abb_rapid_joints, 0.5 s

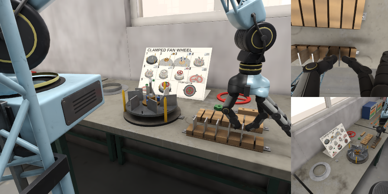R joints 45 42 -14 114 20 26 28, 393 -496 75, 0 -1 -100, -19 -98 1, 12, tips 0 -18 175, 30 124 157, 0 17 178, -30 124 157. Torso joints 609. Base. Camera -234 -378 400, 88 31 -35, 31 -95 -6
MoveAbsJ [44.8,41.6,-13.8,113.9,20.1,26.3,28.0], vmax, fine, tool0;
g_MoveTo 11.6;
Set_thumb [0.0,-18.3,175.4];
Set_index [30.3,124.4,157.3];
Set_middle [0.0,16.6,177.8];
Set_ring [-30.3,124.4,157.1];
Set_torso [608.8];
Set_base [0.0,0.0,0.0];

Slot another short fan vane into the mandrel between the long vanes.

g_MoveTo 0.6;
Set_thumb [0.0,-12.5,175.4];
Set_index [30.3,124.6,157.2];
Set_middle [0.0,10.2,177.8];
Set_ring [-30.3,124.0,157.2];
Set_base [0.1,0.0,0.0];
